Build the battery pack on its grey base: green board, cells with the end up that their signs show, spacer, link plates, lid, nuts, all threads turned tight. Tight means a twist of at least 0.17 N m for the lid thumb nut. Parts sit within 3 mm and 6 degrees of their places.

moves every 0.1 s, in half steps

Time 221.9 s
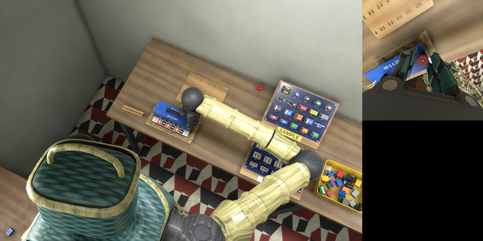C570 R514837374500600500543500410036e616782309

R500498500500394500500
R500500500500394500500e507468510
R500498500500394500500
R500500500500394500500e507468510
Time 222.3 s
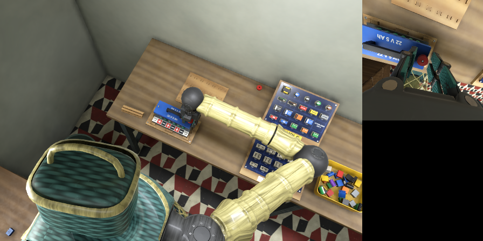C570 R514837374500600501591500458036e617775312

R500500500498394499500
R500500500498394499500e504472511
R500498500500394500500
R498498499499394502500e503474508
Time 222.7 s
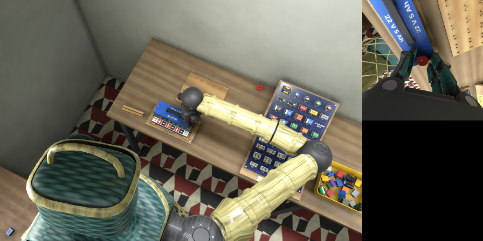C570 R514837374500600500589500545036e618768314

R500498500500394500500
R500500500500394500500e500474509
R500498500500394500500
R498500499498394499500e499474511
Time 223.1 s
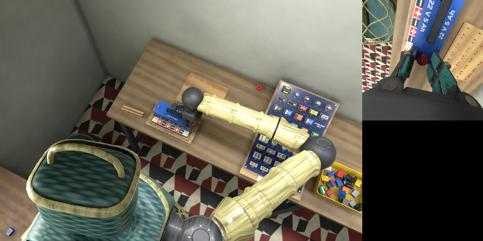C570 R514837374500600501539500592036e619762316

R498498499498394499500
R500500500500392500500e498474510
R501494503500404500500
R507480503500442500500
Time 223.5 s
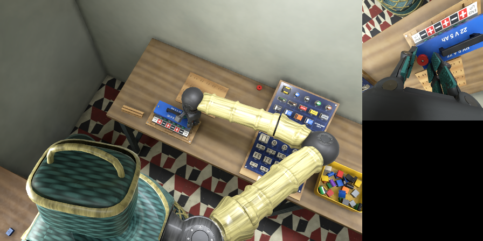C570 R514837374500600500455500590036e619756318

R519466511500478500500
R549474527500490500500e520478476
R579490543501488498510e525484465
R595504551502482496500e527486462
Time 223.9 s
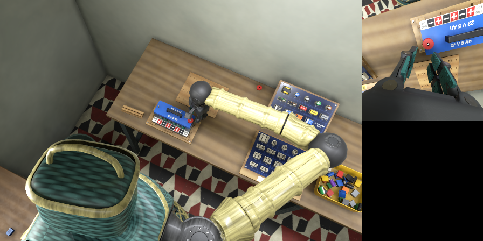C570 R522832378500600501444500583036e623750314

R596508554502480496500e522488466
R595512553502480496500e518492471
R596516554504482497500e518492471
R595520551504482497500e513496477
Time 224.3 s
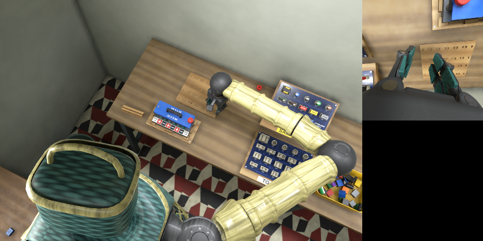C570 R545834391502600502432500573046e627748307

R595522551504482497500e513500477
R594522550504484497500e507504485
R595524551504484497500
R595524553504482497500
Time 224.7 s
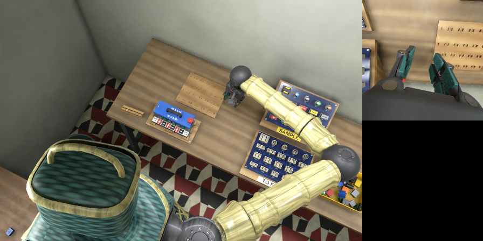C570 R567839402503600504423500563046e629748303

R593524552504482497500
R591526551504482495500e497512501
R591528551504480495500
R589530550504478497500
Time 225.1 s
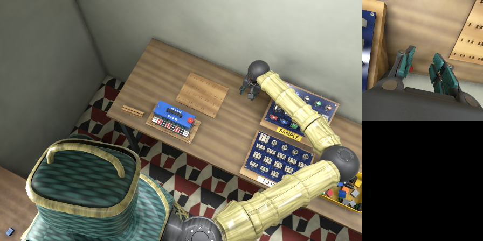C570 R587845413504600507414500551046e629750303

R583532545504482497500
R564530534504490497500
R540522523
R515510511
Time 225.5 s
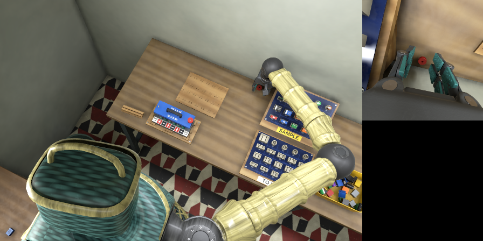C570 R601851421504600508410500544046e627752306

hold
hold
hold
hold
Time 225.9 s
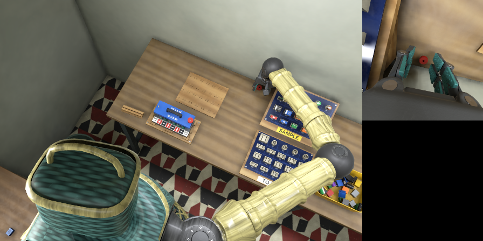C570 R602852421505599509410500544046e627753306

R497502501
R495514506
R490528511500500500495
R491532509e490524511
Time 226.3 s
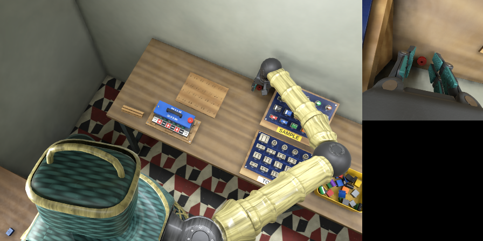C570 R601856423505599509410500544041e625754308

R495530506
R498526504
R500520504
R500514500
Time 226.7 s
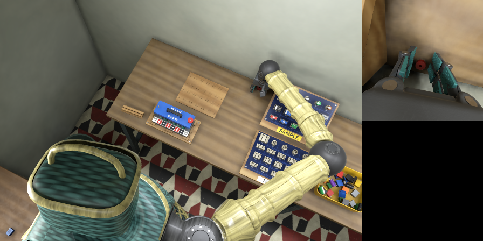C570 R601861424505599509410500544041e624758310

hold
hold
R500498500502498501460
hold
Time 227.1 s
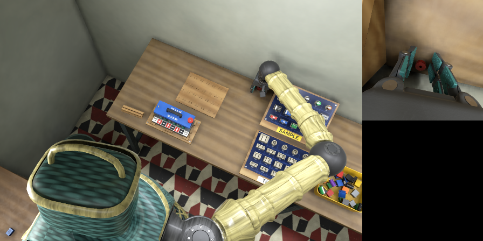C570 R601861424504599510410500543035e624758310

R498500499500500500500
hold
R496496500
R486482496
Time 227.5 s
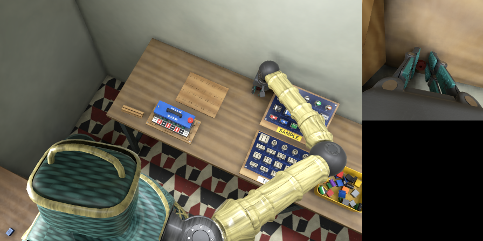C570 R600861424504599510410500543023e624758309

R471468491
R442460482
R416458476
R404462475e501486503
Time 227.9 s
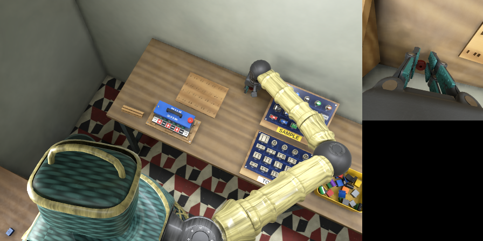C570 R589854420505599510410500543023e625754308

R402466474e497494505
R400466473
R402466474
R400468473
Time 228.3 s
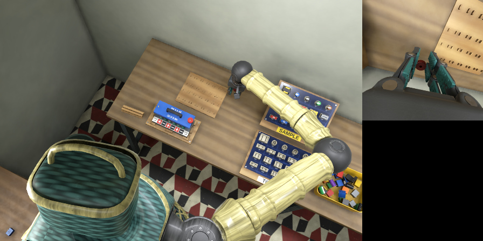C570 R566845414505599510410500543023e625751310

R398470472e487494523
R403470472e484498526
R402472474e483496527
R402472474e478494534
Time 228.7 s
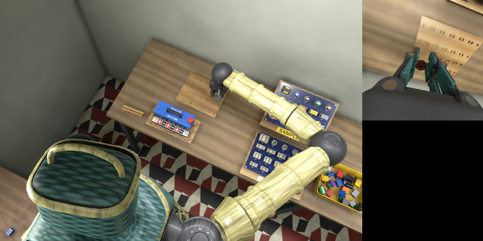C570 R544839408504599510410500543023e621750316

R400472473e473496538
R400472473e470496541
R400474473e466498544
R400476473e463496547
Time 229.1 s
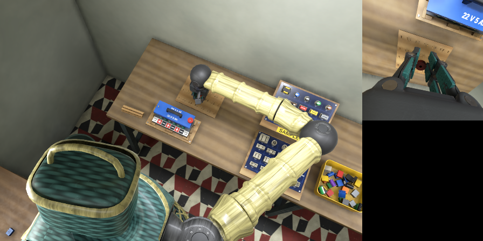C570 R523833402504599510410500543023e615749325

R400478473e460498548
R398478472e455502550
R398480472e450504552
R400484473e448506551
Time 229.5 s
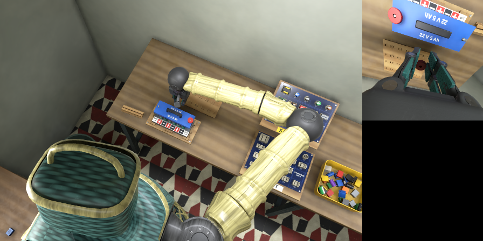C570 R504829397505599509410500543023e605749336

R398486472
R400492473
R405500476e438512548
R430512480e451518534
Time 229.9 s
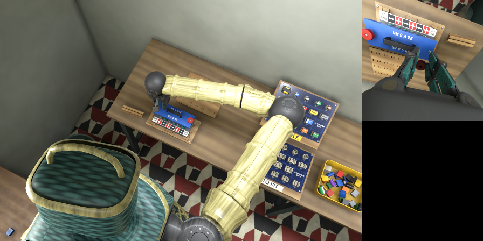C570 R480828390505599509410500543023e592750347

R459520488e469520519
R483516494
R495506497
hold
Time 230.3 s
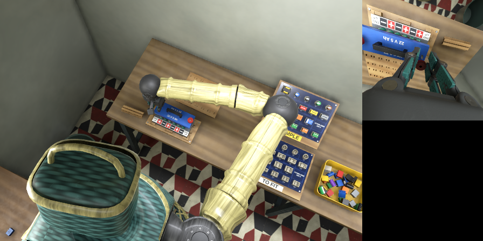C570 R476831389504599509410500543023e588753350

hold
R498506495
R496510489
R496512489
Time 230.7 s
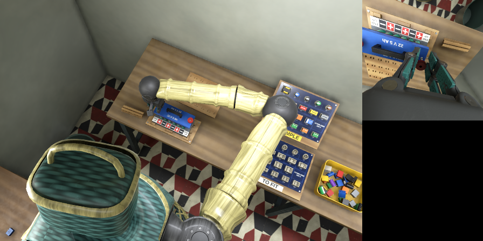C570 R476832388504599509410500543023e588754350

R496510494
R499510497
R500510500
R500512500
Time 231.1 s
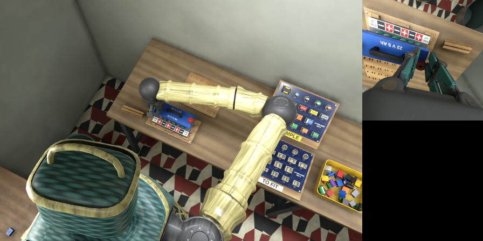C570 R476834387504599509410500543023e587755350

R498514499
hold
hold
R500500500
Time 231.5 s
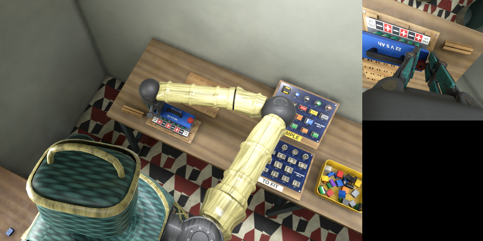C570 R476836387504599509410500543023e587756350

hold
R500500500500500500511
hold
hold
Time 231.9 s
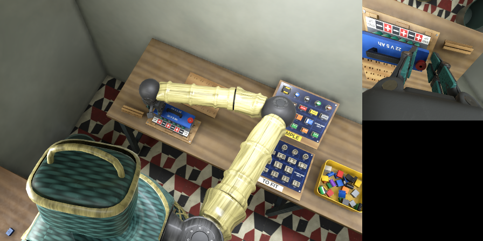C570 R476836387504599509410500543035e587756350

hold
hold
R501500507496500500500
R506498516489500504500
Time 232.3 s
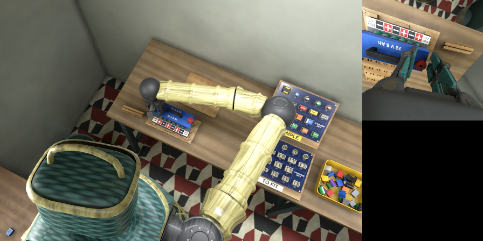C570 R476836388504600508410500543035e587756350

R509498519488500508500
R508498517489498506500e511510492
R507498510492472503500e504502497
R503498504497438501500e501484503
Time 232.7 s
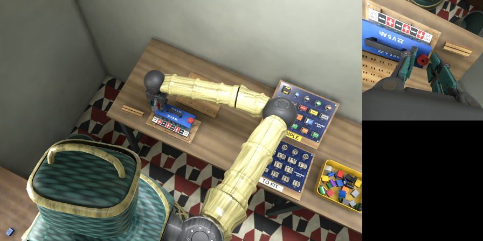C570 R478836391500600500404500530034e588757349

R499498502500418500500
R498500499500412500500e497480505
R500500500500412500500
R501500498500414500500e498482504
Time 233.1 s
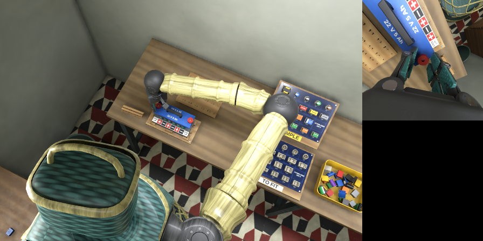C570 R478836391500600500406500466034e588751350

R498500499500414500500
R498500499500416500500e498484504
R500498500500442500500
hold
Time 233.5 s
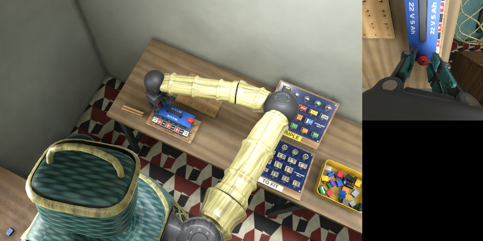C570 R478836391500600500434500425034e587748351

R500500500500496500500
R498500499500500500466
hold
hold
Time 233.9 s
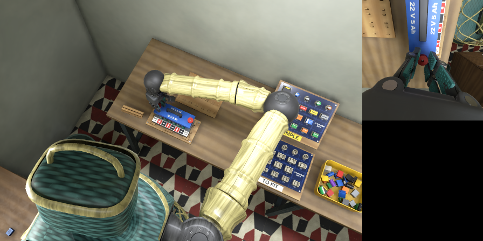C570 R478836391500600500434500425021e587748351

hold
R500500500500502500500
R500500500500534500500
R500502500500574500500e502518496
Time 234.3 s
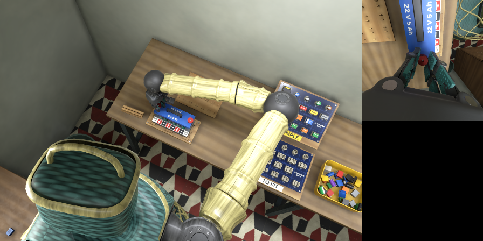C570 R478836391500600500427500432021e587748351

R500502500500596500500
R500502500500602500500e503524495
R500502500500604500500e503528493
R500502500500606500500e504532491
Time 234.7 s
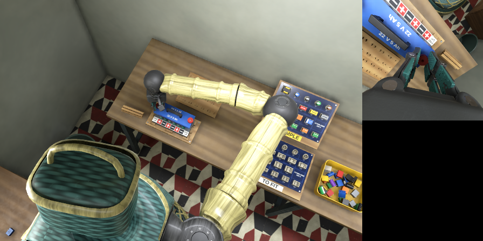C570 R478836391500600500400500499021e588753349

R500502500500606500500
R500502500500606500500e504530491
R500502500500606500500
R500502500500606500500e502534490
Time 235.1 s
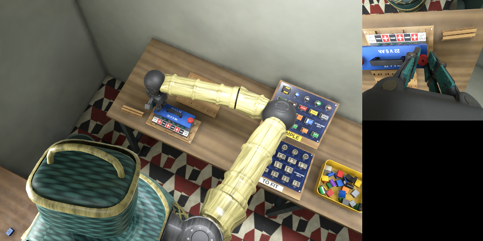C570 R478836391500600500429500570021e589759348

R500502500500608500500
R500502500502608501500e501534489
R500502500501606498500
R500502500501606498500e498538490
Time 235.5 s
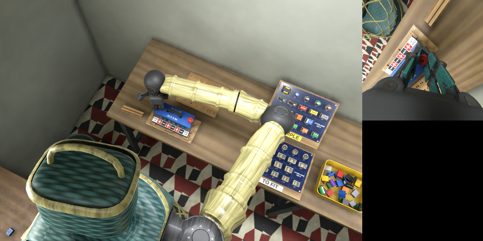C570 R478836391500600500511500599021e589766346

R500502500500606500500
R500502500500606500500e497538488
R500502500501606498500
R500502500500606500500e495540487
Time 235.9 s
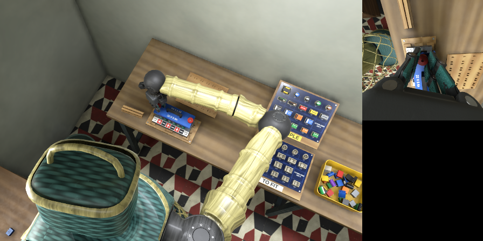C570 R478836391500600500579500562021e588773343

R500502500502606501500
R500502500503606499500e493542486
R500502500501608498500
R500502500500606500500e492544485
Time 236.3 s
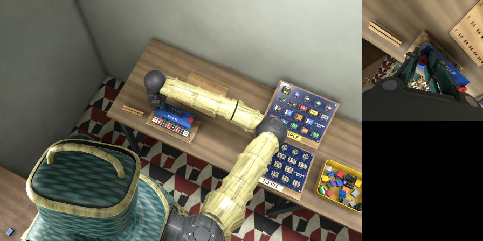C570 R478836391500600500599500487021e587782340

R500502500500606500500
R500502500500608500500e487546485
R500502500500606500500
R500502500501606498500e482550481
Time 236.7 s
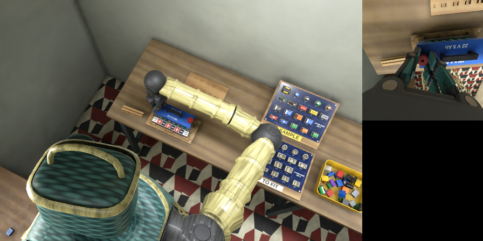C570 R478836391500600500560500420021e585791337

R500502500500606500500
R500502500500592500500
R500502500500548500500
R500502500500514500500
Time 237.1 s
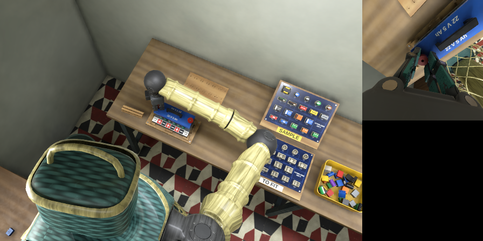C570 R478836391500600500512500401021e582799334

hold
hold
R500502500500498500512
R500502500500494500500
R500502500500482500500
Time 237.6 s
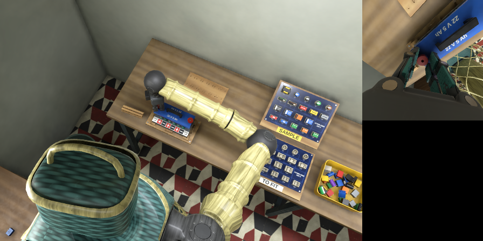C570 R478836391500600500513500401033e582799334

R500500500500468500500e513466515
R500498500500450500500e519442525
R500498500500432500500
R500498500500420500500
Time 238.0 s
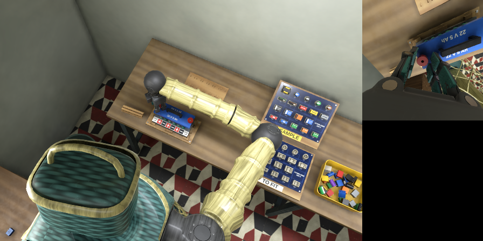C570 R478836391500600500548500412033e585789338

R498500499500408500500e509462513
R499498502498396499500
R500500500498392499500e507460514
R500498500499392502500
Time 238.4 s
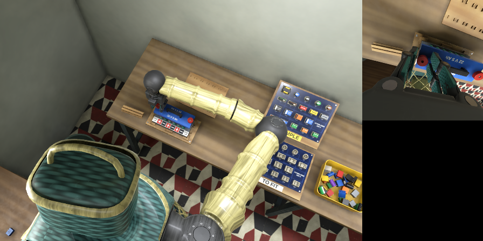C570 R478836392501600500595499467033e587780341

R498500499499394502500e508464511
R500498500500396500500
R498500499500396500500e504466511
R500498500500396500500
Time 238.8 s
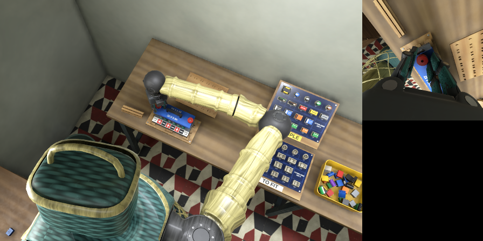C570 R478836391500600501590500544033e588772344

R500500500498396499500e502470510
R500498500498398499500
R498500499499398502500e500472509
R499498502499396502500
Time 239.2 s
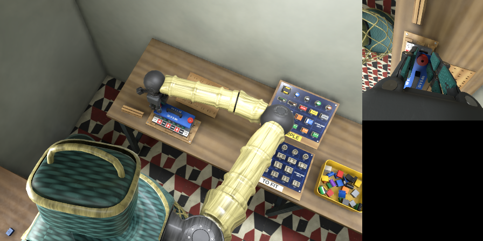C570 R478836391500600500533500594033e589765346

R500500500500396500500e498474508
R500498500500396500500
R498500499500396500500e498472508
R500498500500396500500
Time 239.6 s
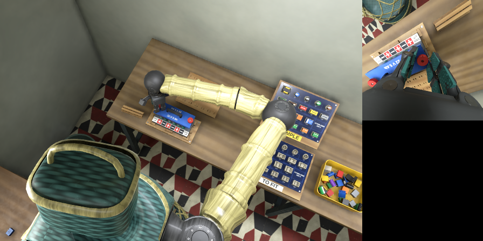C570 R478836391500600500457499590033e588759348

R500500500498396499500e496472509
R500498500500396500500
R500500500500398500500e497478505
R500500500500396500500
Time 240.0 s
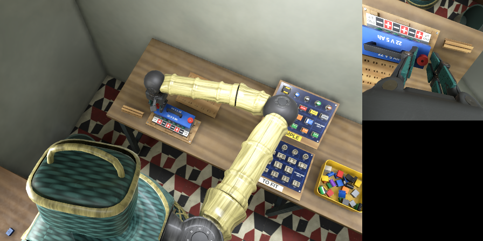C570 R478836391500600500410500543033e588753350

R500500500498396499500e497480505
R500500500500396500500
R500500500500398500500e497476505
R500498500500398500500
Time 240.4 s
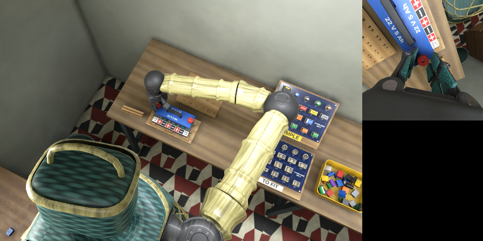C570 R478836391500600500405500468033e587747351

R498498499500410500467e496484505
R498498499500448500500
R500500500500500500500
R500500500500552500500
